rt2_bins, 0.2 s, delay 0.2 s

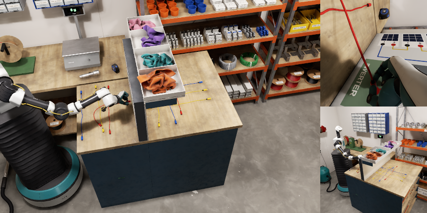R 683 -422 95, 64 -32 -70, 44 90 0, 2, tips 17 34 106, 18 58 108, 6 45 62, -10 44 55, -23 43 51. Base. Camera -52 -1787 1691, 41 54 -73, 78 -62 -3

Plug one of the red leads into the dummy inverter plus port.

0 128 128 128 128 128 128 255 128 128 128 128 128 128 128 128 128 128 128 128 129 127 128 128 128 128
